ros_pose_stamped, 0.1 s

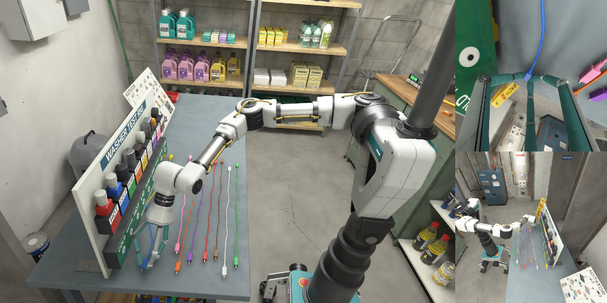R 670 212 13, 13 51 -85, -99 8 -10, 6, tips 0 -22 198, 2 0 199, -5 1 200. Base. Camera 395 642 783, 10 -81 -57, -99 -16 6
pose: {position: {x: 0.6698, y: 0.2123, z: 0.0128}, orientation: {x: -0.663, y: 0.697, z: 0.146, w: 0.231}}
gripper: {position: 0.0064}
thumb: {thumb_x: 0.0000, thumb_y: -0.0216, thumb_z: 0.1982}
index: {index_x: 0.0024, index_y: -0.0002, index_z: 0.1993}
middle: {middle_x: -0.0047, middle_y: 0.0008, middle_z: 0.2004}
base: {forward: 0.0000, left: 0.0000, turn_left: 0.000}

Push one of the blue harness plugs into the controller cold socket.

pose: {position: {x: 0.6702, y: 0.2117, z: 0.0128}, orientation: {x: -0.663, y: 0.697, z: 0.146, w: 0.232}}
gripper: {position: 0.0259}
thumb: {thumb_x: 0.0000, thumb_y: -0.0057, thumb_z: 0.1940}
index: {index_x: -0.0221, index_y: -0.0131, index_z: 0.1865}
middle: {middle_x: 0.0219, middle_y: -0.0128, middle_z: 0.1865}
base: {forward: 0.0001, left: 0.0002, turn_left: 0.000}
